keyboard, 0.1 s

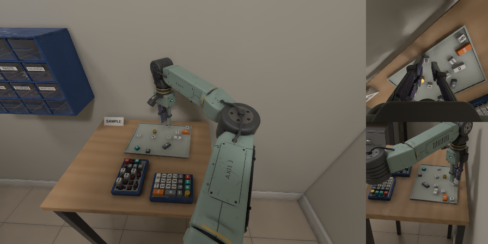R -79 456 592, 0 100 -1, 75 -1 -67, 21. Base. Camera 511, 0 62 78, 100 0 0

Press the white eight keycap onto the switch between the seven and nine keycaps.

> f3 w1
